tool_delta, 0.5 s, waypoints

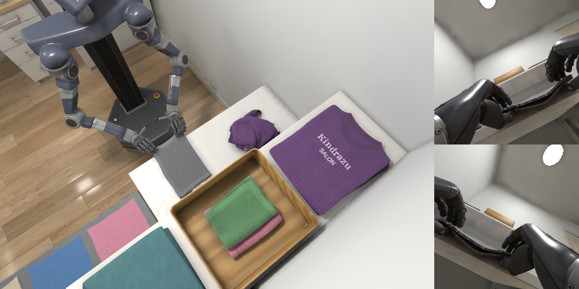R -323 1279 479, 77 8 -63, 5 -100 -7, 17, tips 15 30 124, 21 63 125, 4 60 125, -12 61 122, -27 63 109. L -210 1279 562, 35 9 -93, -4 100 7, 14, tips 15 -31 125, 21 -60 126, 4 -60 126, -12 -61 122, -28 -63 109. Base. Camera 1286, 0 93 37, 100 0 0

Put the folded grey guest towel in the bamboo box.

R500502498500500500483t500509500i500491500m500491500r500489500l500490500 L500498498500500500486t502474491i499516495m500508497r500510500l500510500 B500500500
